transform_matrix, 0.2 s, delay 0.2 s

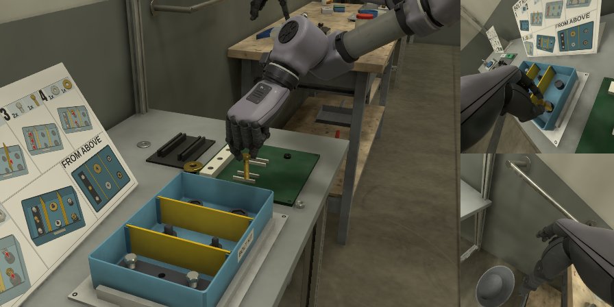R 390 -270 242, 0 0 -100, 100 0 0, 96, tips 15 -12 123, 26 105 124, 5 106 125, -16 106 122, -40 102 103. L 182 487 132, 0 -1 -100, -53 -85 1, 2, tips 14 -34 124, 21 -58 125, 5 -44 63, -12 -43 56, -28 -39 51. Base. Camera -91 1225 513, 35 -83 -44, -92 -38 0
right matrix: 0.004 1.000 0.002 0.390 1.000 -0.004 0.000 -0.270 0.000 0.002 -1.000 0.242; gripper: 0.096; thumb: 0.015 -0.012 0.123; index: 0.026 0.105 0.124; middle: 0.005 0.106 0.125; ring: -0.016 0.106 0.122; little: -0.040 0.102 0.103
left matrix: 0.847 -0.532 -0.003 0.182 -0.532 -0.847 -0.007 0.487 0.001 0.008 -1.000 0.132; gripper: 0.002; thumb: 0.014 -0.034 0.124; index: 0.021 -0.058 0.125; middle: 0.005 -0.044 0.063; ring: -0.012 -0.043 0.056; little: -0.028 -0.039 0.051
base: 0.000 0.000 0.000

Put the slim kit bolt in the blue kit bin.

right matrix: 0.004 1.000 0.002 0.390 1.000 -0.004 -0.001 -0.270 -0.001 0.002 -1.000 0.242
left matrix: 0.902 -0.431 0.000 0.203 -0.431 -0.902 -0.003 0.604 0.002 0.003 -1.000 0.132; gripper: 0.000; thumb: 0.019 -0.054 0.117; index: 0.019 -0.039 0.117; little: -0.027 -0.040 0.051
